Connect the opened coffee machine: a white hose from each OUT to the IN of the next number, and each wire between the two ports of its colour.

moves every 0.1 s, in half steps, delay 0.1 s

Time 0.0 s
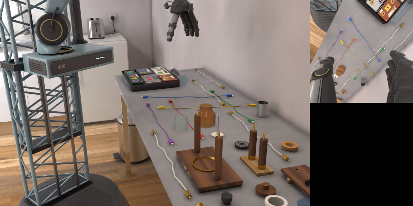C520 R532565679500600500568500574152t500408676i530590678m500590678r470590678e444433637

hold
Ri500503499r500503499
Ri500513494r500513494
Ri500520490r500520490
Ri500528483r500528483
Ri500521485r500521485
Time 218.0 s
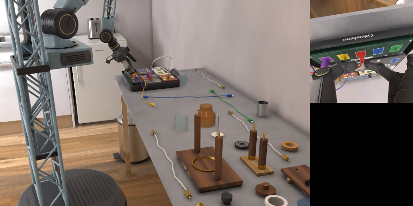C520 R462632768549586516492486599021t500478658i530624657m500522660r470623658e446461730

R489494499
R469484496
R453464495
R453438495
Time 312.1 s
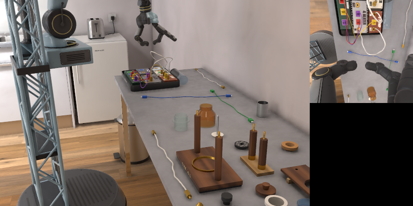C520 R493581704511599509598487514020t500477658i530625657m500520660r470625657e418422671

R517510408508504502500
R513514409508504502500
R511518408510504503500
R509520407510504503500
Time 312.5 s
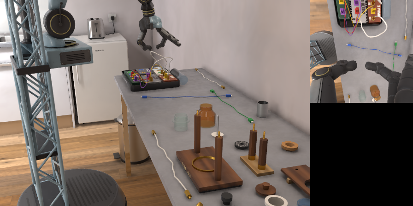C520 R497584684510598516599488510020t500477658i530625657m500520660r470625657e421423666

R507522406508506502500
R504524404509506500500
R500526402509506500500
R498530402511508501500
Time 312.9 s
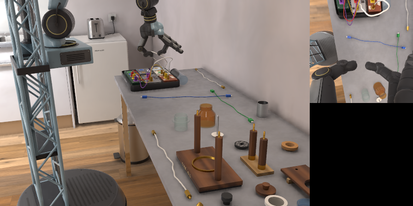C520 R498588665510597523599489505020t500477658i530625657m500520660r470625657e428424657

R496532401511508501500
R495532395512508499500
R493534390512508499500
R493536386512510499500
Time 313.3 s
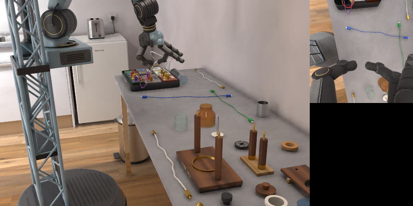C520 R497594645511594531599489499020t500477658i530625657m500520660r470625657e437428646

R493540379512510497500
R492540372512510497500
R492542368514510498500
R493542366514510498500e541558400
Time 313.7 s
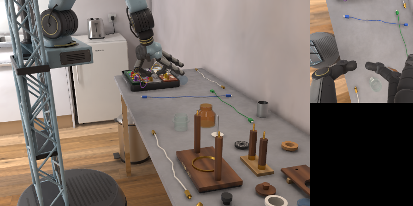C520 R496602620515591539599487492020t500477658i530625657m500520660r470625657e446436628

R493546366515510496500e538566396
R493550366513510495500
R494562373513508495500
R500574385512506497500
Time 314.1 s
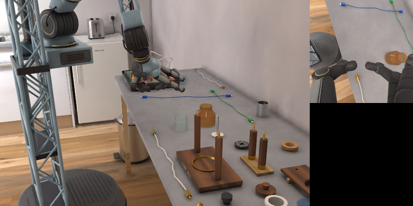C520 R494611593520586547598487483020t500477658i530625657m500520660r470625657e454449606

R503584402513504500500
R506588414512502499500
R505576434510500498500
R505558453505500498500
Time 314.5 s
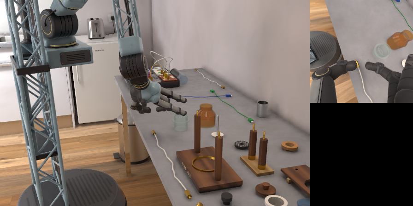C520 R495628572522580555597488480020t500477658i530625657m500520660r470625657e460470585

R501534474503502499500
R501520485
R500510491
hold
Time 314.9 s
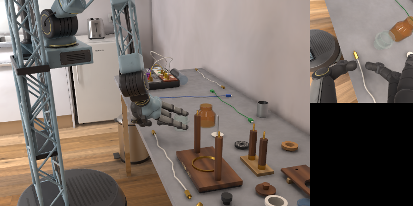C520 R495636565522578558597488479020t500477658i530625657m500520660r470625657e461480576

hold
hold
R498516513500496500500e512510503
R498534523500494500500
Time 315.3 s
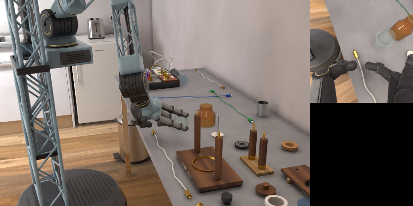C520 R495637564523578558597488479020t500477658i530625657m500520660r470625657e461481576

R499546526500494500500
R499540515
R499526506
R499510502500500500500
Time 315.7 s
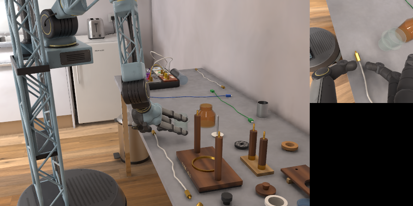C520 R495645568521578559598488482020t500477658i530625657m500520660r470625657e464486575

hold
hold
hold
R500502500
R500506500
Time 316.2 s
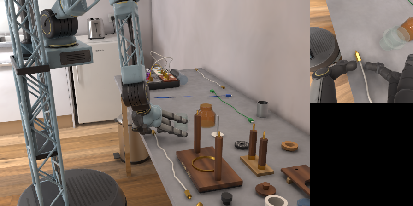C520 R495646569521578559598488482020t500477658i530625657m500520660r470625657e464487575

R499510502
R499510502
R500508500
R500508500
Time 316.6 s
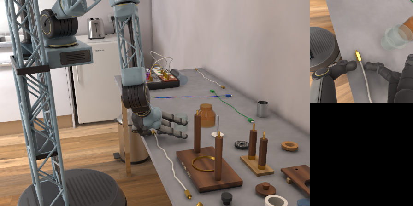C520 R495648569521578559598488482020t500477658i530625657m500520660r470625657e465488574

R500508500
R500506500
R500506500
R500508500
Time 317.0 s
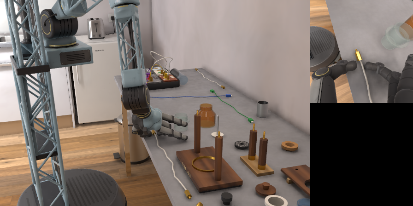C520 R495649569521578559598488482020t500477657i530625657m500520660r470625657e465490573

R500500500t500501501
hold
hold
Rt500500501
hold
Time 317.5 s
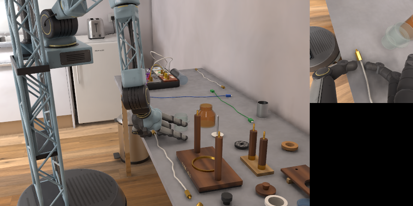C520 R494649569520578559598488482019t500478658i530625657m500520660r470625657e465490573

Rt500499501
Rt500501500m500499500
Rt500505500m500495500
hold
Rm500495500
Rt500503500m500495500
Rt500503500m500495500
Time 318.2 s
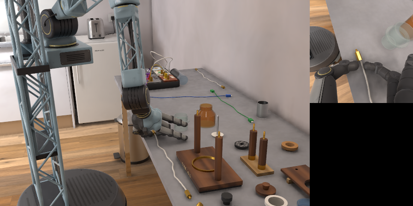C520 R495649569520578559598488482010t500482658i530625657m500516660r470625657e465490573

Rt500503500m500495500
Rt500504500m500495500
Rt500504500m500495500
Rt500504500m500495500
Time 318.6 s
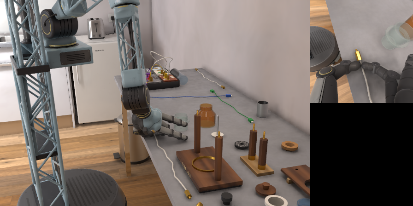C520 R495649569521578559598488482001t500485658i530625657m500510660r470625657e465490573

Rt500504500m500495500
Rt500505500m500495500
Rt500502499m500499499
Rt500504497i500499501m500494496r500499501
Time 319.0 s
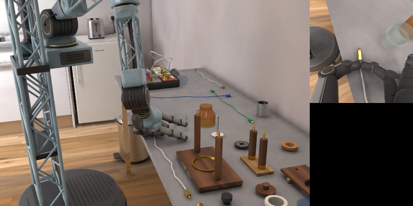C520 R494649568521578559598488482000t500487659i530625657m500507661r470625657e465490573

Rt500507495i500495504m500489493r500495504
Rt500509495i500491508m500486492r500491507
Rr500492506
R500494500i500492506r500492506
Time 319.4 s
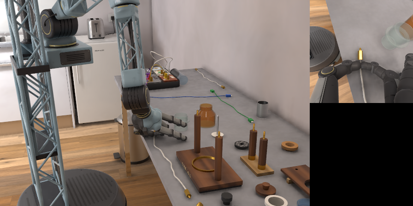C520 R494649569520578559598488482000t500488659i530620661m500507661r470620661e465490573

R499488502i500492506r500492506
R499478502i500492506r500492505
R500468500t500506496i500492505m500490494r500492505
R500458500t500505497i500496503m500492496r500492505
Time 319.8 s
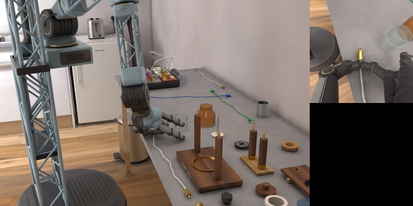C520 R494647569521578559598488482000t500488659i530611668m500507661r470611668e464488574

R500456500r500492505
R500462500i500499500r500492505
R500472500i500502499
R500484500r500497501
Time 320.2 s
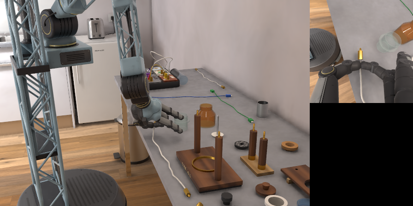C520 R495639569521578559598488482000t500488659i530607671m500507662r470602673e462481577

hold
hold
Rr500499500
R499496502
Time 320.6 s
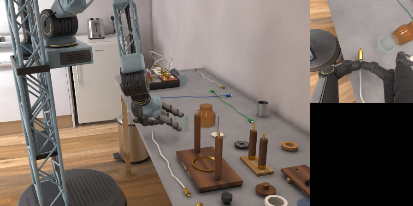C520 R495637569521578559598488482000t500488659i530607671m500507662r470598675e462480578

R499484506498496499500
R497466512496492498500
R495444520495488497500r500501500
R494426526495484497500
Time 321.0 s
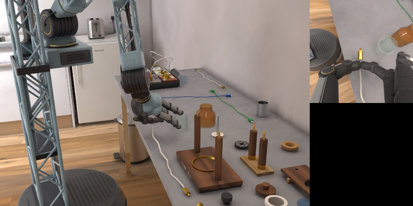C520 R494634570519579558598487485000t500488659i530607671m500507662r470597675e461477580

R494412541493478497500e484424566
R491406556491472496500t500506496m500491495r500499501e481418577
R491416575491466496500i500501499m500490494r500498501e482420584
R490432591492462498500t500507495m500489493r500497501
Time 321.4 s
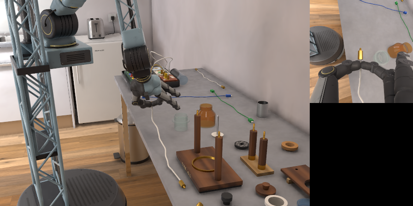C520 R493617578514582556599484500000t500488659i530607671m500507662r470598675e457461592

R490452604492460498500t500508495m500488493
R490464613492458498500t500509494m500487491
R489468616490458497500t500508495m500488493r500499500
R490470615490458497500t500508494i500504497m500487491
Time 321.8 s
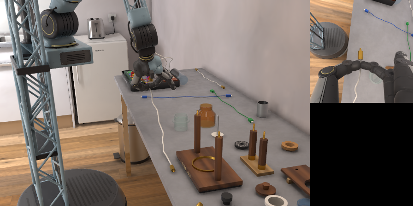C520 R490606598500585553594482528000t500488659i530604673m500507662r470595676e454448609

R490470615490460497500t500509494m500486491
R488470614492460498500t500507495m500489493
R487468616493460497500t500506496i500505497m500491494
R487468616492458494500t500505497i500506496m500492496r500501500
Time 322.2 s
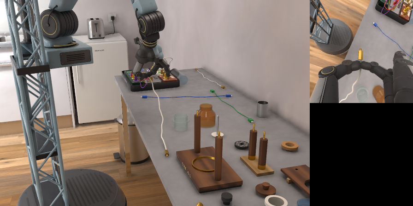C520 R488600621488589544582483555000t500488659i530602674m500507661r470594676e449438626

R487468616492458494500i500506496r500502500
R490470615495460493500i500505497r500502499
R488472614495462493500m500492495r500502499
R485472615495464493500
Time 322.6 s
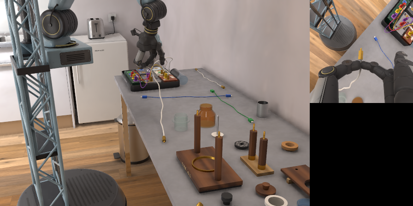C520 R485594644481592534561484578000t500488660i530604673m500507662r470596676e441431641

R482476616493470492500
R480482617492478494500
R476488615490484493500
R473494616490488493500
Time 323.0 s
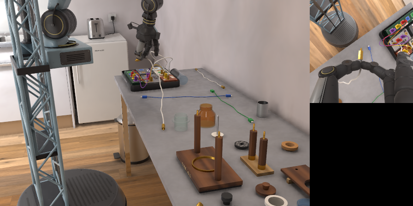C520 R482589668479595524542486590000t500488660i530608670m500507662r470597675e433426653

R473496618488492492500
R473496616487494494500t500506496m500491494r500499501
R473496613488494492500t500507495i500501499m500489493r500498501
R473496611490492493500t500508494m500488492
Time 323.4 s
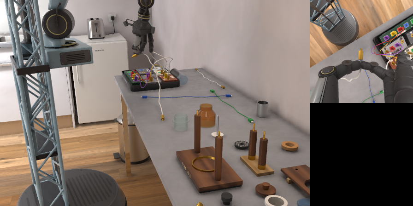C520 R476588692482598513535493593000t500488660i530608670m500507662r470597675e427424663

R472496611490492493500t500509494m500487491
R473496611490492493500i500502499m500487492r500499500
R473500611489494490500t500507495m500489493e503506546
R475504612490498489500t500505496m500492495r500499501e514510540
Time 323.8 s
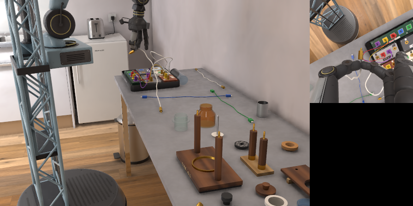C520 R471587714487599504529500596000t500488659i530605672m500507661r470595676e424425673

R479514599491502482500r500501500e517512539
R485522582492508479500i500502499r500502499e513514542
R489526570496512476500t500506496m500491495r500501499e510514549
R494530559496514476500t500507496m500490494e505516555
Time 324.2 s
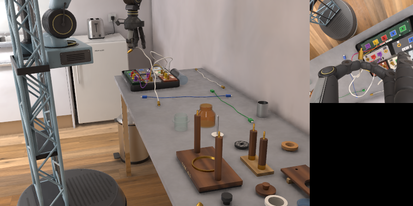C520 R467590734498600496531504595000t500488659i530608670m500507661r470595676e427427683

R497532547494516475500t500507495m500489493r500499500e499518562
R498534541495518473500t500508495i500501499m500488493e497522567
R498534541495518473500t500509495m500487492e493524574
R500538542493520472500t500509494i500501499m500486491e495532584
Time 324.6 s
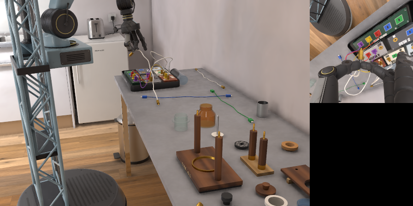C520 R467596745515599491541502591000t500488659i530607671m500507661r470595676e428431695

R501540545490520471500e499542590
R502542547490520471500e504550595
R511544547489522468500e500560602
R526552548488524465500e494572615
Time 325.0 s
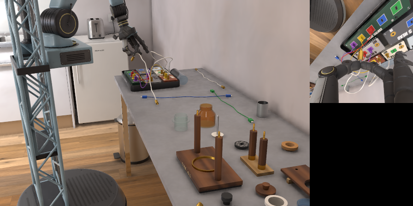C520 R467604755532593482554498584000t500488659i530603673m500507661r470595676e429439713

R538558547489522464500e487582620
R550556539490518464500e488582609
R556548527493514468500
R551538518496510476500
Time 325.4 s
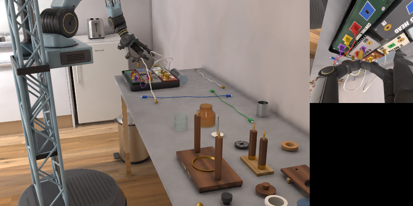C520 R474615764549582469565490576000t500488659i530603673m500507661r470595676e428455736

R539528512497508483500
R526518506498506490500
R517510501499502493500t500508495m500488493r500500501
Rt500506496m500491495r500499501
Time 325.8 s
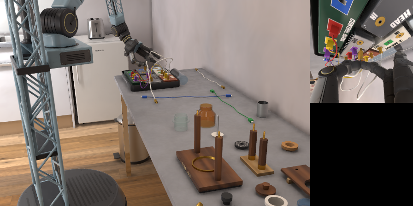C520 R483622768556574464568484572000t500488659i530603673m500507661r470595676e427465746

Rt500505497m500492496r500501500
Ri500506496
Rr500502499
Rr500502499
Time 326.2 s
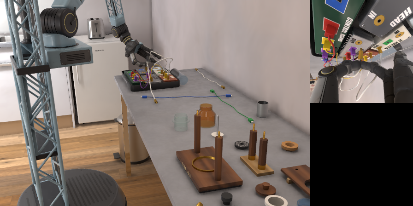C520 R484622768557573464568483572000t500488659i530604673m500507662r470595676e427466747

hold
R496508498498502499500
R490522497495502496500i500505497
R490530497
R495524496497500496500
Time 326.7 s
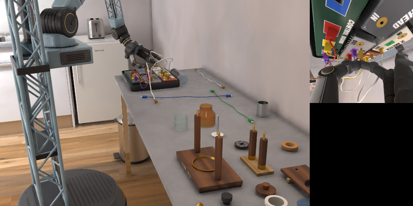C520 R482625767558572462568483571000t500488659i530606672m500507662r470597675e426468749

R503514493
R506510492
R507506495
R504504497
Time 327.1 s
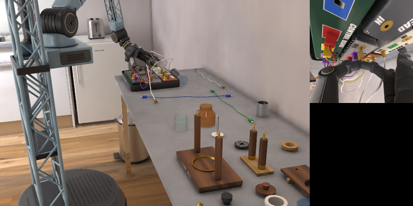C520 R483628766559571461568483571000t500488659i530609670m500507662r470597675e426472752

hold
R499502502
R501502503501500503500
R501500503502498505500
